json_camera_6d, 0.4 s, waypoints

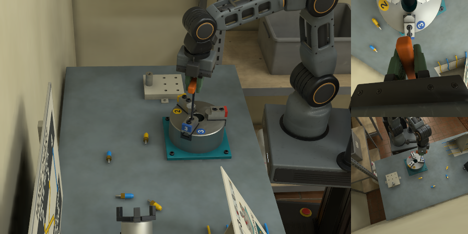R 52 -88 1598, -5 78 62, 96 20 -18, 17. Base. Camera 1162, 5 -78 -63
{"arm": {"position": [0.052, -0.088, 1.598], "rotation": [0.268, -0.593, 0.759, 0.962, 0.203, -0.181], "gripper": 0.017}, "base": [0.000, 0.000, 0.000]}

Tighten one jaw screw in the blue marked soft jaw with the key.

{"arm": {"position": [0.052, -0.093, 1.595], "rotation": [0.251, -0.594, 0.764, 0.967, 0.192, -0.169], "gripper": 0.000}, "base": [0.000, 0.000, 0.000]}
